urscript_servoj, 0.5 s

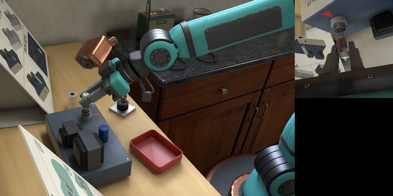R joints 8 -10 123 4 17 -5, 691 -86 920, 76 -9 -64, 12 99 0, 20. Camera 743 586 1396, -25 -78 -57, -97 24 10
servoj([0.1427, -0.1787, 2.1437, 0.0750, 0.2968, -0.0855])
rq_move(209)

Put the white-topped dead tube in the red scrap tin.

servoj([0.1455, -0.2121, 2.0625, 0.2143, 0.6776, -0.3499])
rq_move(223)
